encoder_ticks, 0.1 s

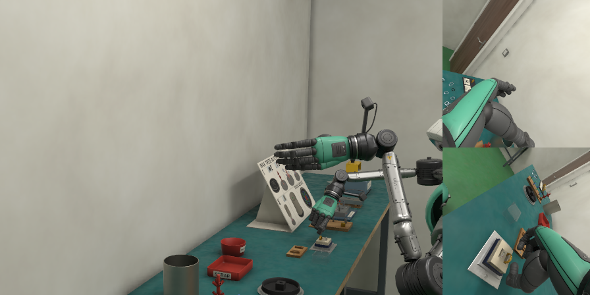R joints 92 56 -89 87 122 -57 -83, 566 -187 49, 30 8 -95, -11 99 5, 15, tips 17 26 106, 17 68 108, 7 43 74, -10 41 66, -21 39 59. L joints 25 67 39 133 39 -90 120, 440 447 468, 98 -15 -13, -15 -99 2, 96, tips 15 12 123, 21 -106 124, 4 -106 125, -13 -107 122, -28 -104 102. Torso joints 222. Base. Camera -75 1787 696, 46 -87 -16, -88 -47 1
3089,2687,1033,3037,3431,1404,1099,15,17,26,106,17,68,108,7,43,74,-10,41,66,-21,39,59,2336,2815,2490,3561,2487,1021,3419,96,15,12,123,21,-106,124,4,-106,125,-13,-107,122,-28,-104,102,222,0,0,2048

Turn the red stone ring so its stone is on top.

3087,2689,1033,3038,3431,1406,1098,16,17,26,106,17,68,108,7,43,74,-10,40,66,-21,39,59,2336,2815,2490,3561,2487,1021,3419,96,15,12,123,21,-106,124,4,-106,125,-13,-107,122,-28,-104,102,222,0,0,2048
